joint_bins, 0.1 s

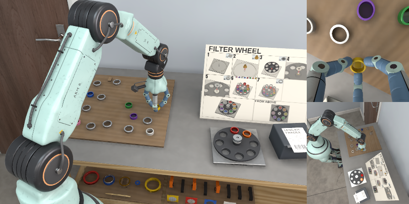R joints 29 36 93 5 46 -30, 456 -264 48, -1 0 -100, 100 -5 -1, 26, tips 0 -20 147, 18 11 146, -19 11 146. Torso joints 281. Base. Camera -483 -313 829, 78 5 -63, 5 -100 -2

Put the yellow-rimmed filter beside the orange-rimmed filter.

135 127 125 129 133 133 21 128 128 128 128 128 128 128 128 128 128 128 128 128
